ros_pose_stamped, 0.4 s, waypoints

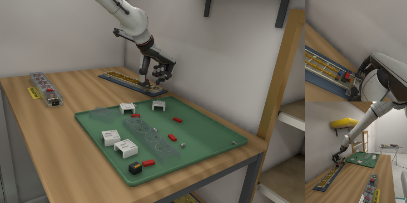R 746 53 26, 1 1 -100, 98 22 1, 22, tips 24 36 155, 24 95 158, 9 64 89, -14 61 80, -32 59 72. Camera 207 -762 365, 51 77 -38, 85 -53 8
pose: {position: {x: 0.7463, y: 0.0534, z: 0.0264}, orientation: {x: -0.624, y: -0.782, z: -0.008, w: 0.001}}
gripper: {position: 0.0224}
thumb: {thumb_x: 0.0241, thumb_y: 0.0357, thumb_z: 0.1546}
index: {index_x: 0.0240, index_y: 0.0953, index_z: 0.1581}
middle: {middle_x: 0.0093, middle_y: 0.0636, middle_z: 0.0890}
ring: {ring_x: -0.0144, ring_y: 0.0608, ring_z: 0.0795}
little: {little_x: -0.0319, little_y: 0.0593, little_z: 0.0721}

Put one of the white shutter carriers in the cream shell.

pose: {position: {x: 0.7468, y: 0.0529, z: 0.0392}, orientation: {x: -0.624, y: -0.782, z: -0.007, w: 0.001}}
gripper: {position: 0.0181}
thumb: {thumb_x: 0.0240, thumb_y: 0.0386, thumb_z: 0.1547}
index: {index_x: 0.0238, index_y: 0.0941, index_z: 0.1571}
middle: {middle_x: 0.0088, middle_y: 0.0627, middle_z: 0.1025}
ring: {ring_x: -0.0143, ring_y: 0.0578, ring_z: 0.0877}
little: {little_x: -0.0298, little_y: 0.0552, little_z: 0.0811}
